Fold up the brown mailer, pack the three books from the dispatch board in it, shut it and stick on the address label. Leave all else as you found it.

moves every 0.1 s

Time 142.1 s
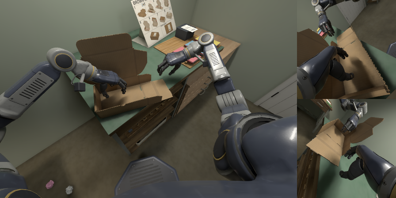C555 R525607371462592506411465470054t515512624i524581625m506581625r490540566l478539560e585595311 L461605332500600500409500460062t515492624i523415625m506415625r490460566l479461560e385573269 E486554

hold
R499499500500500499500 L499501499
R495500504500500492500 L496509498500499500500
R490501507500499485500 L492517497
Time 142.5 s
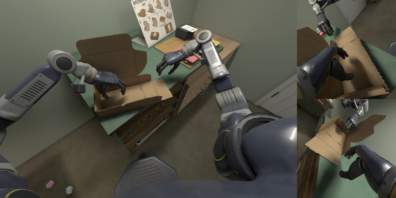C555 R523608372470595506409473470054t515512624i524581625m506581625r490540566l478539560e584593312 L459607332500600499409500459062t515492624i523415625m506415625r490460566l479461560e385575269 E486554

R487501508500499482500 L494513497500499500500
R487501509500499482500
R489502509500499482500e484472520 L500499499
R489502508500499482500
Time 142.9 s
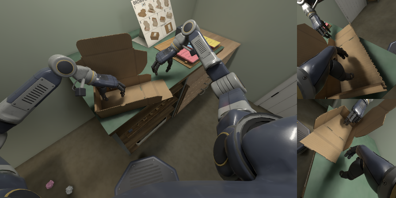C555 R520609376494600505405495468054t515512624i524581625m506581625r490540566l478539560e578582320 L459610331500600499409500458062t515492624i523415625m506415625r490460566l479461560e384577267 E486554

R490504507500499484500
R492507505500499488500
R496511502500500493500
R499514499500500497500
